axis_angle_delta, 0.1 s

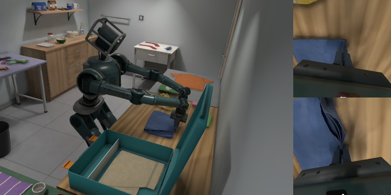R 609 -45 824, -11 21 -97, 99 0 -12, 6. L 596 95 823, -12 0 -99, 96 -27 -11, 5. Base. Camera 693 -1321 1646, -21 87 -45, 96 28 9

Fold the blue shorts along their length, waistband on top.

right position: 1.0 -0.1 -0.3; rotation: -0.03 -1.00 0.01 3.0; gripper: 0.6
left position: 1.0 0.0 -0.3; rotation: 0.03 -1.00 0.00 2.9; gripper: 0.0
base: 0.0 0.0 0.0
